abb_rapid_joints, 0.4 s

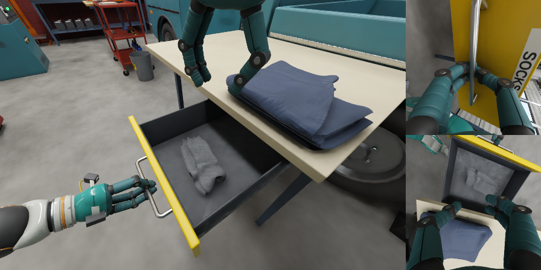R joints 83 47 -68 112 84 -90 37, 401 -85 937, 2 1 -100, 72 69 3, 43, tips 0 -31 145, 12 30 146, -12 29 147. L joints 44 49 -92 84 -141 -24 9, 380 86 674, 34 -85 -40, 15 -37 92, 0, tips 0 4 144, 12 -2 145, -12 -2 145. Torso joints 483. Base. Head -11 46. Camera 188 -17 1040, 68 -14 -72, -20 -98 0
T_ROB_R: MoveAbsJ [82.6,47.1,-67.8,111.8,84.5,-90.3,37.3], vmax, fine, tool0;
T_ROB_R: g_MoveTo 43.4;
T_ROB_R: Set_thumb [0.0,-30.9,145.4];
T_ROB_R: Set_index [11.5,29.9,146.4];
T_ROB_R: Set_middle [-11.5,29.4,146.9];
T_ROB_L: MoveAbsJ [43.9,49.5,-92.3,83.5,-140.5,-24.3,8.8], vmax, fine, tool0;
T_ROB_L: g_MoveTo 0.0;
T_ROB_L: Set_thumb [0.0,4.2,143.6];
T_ROB_L: Set_index [11.5,-2.0,144.8];
T_ROB_L: Set_middle [-11.5,-2.1,145.0];
Set_torso [483.0];
Set_base [0.0,0.0,0.0];
Set_head [-11.5,45.7];

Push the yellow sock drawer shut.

T_ROB_R: MoveAbsJ [84.7,46.5,-67.0,110.6,87.0,-92.4,33.8], vmax, fine, tool0;
T_ROB_R: g_MoveTo 43.3;
T_ROB_R: Set_thumb [0.0,-30.7,146.0];
T_ROB_R: Set_index [11.5,30.0,147.1];
T_ROB_R: Set_middle [-11.5,29.7,147.0];
T_ROB_L: MoveAbsJ [43.7,50.3,-92.4,83.9,-140.6,-24.6,8.8], vmax, fine, tool0;
T_ROB_L: Set_thumb [0.0,-16.9,130.9];
T_ROB_L: Set_index [11.5,18.5,132.7];
T_ROB_L: Set_middle [-11.5,19.5,132.0];
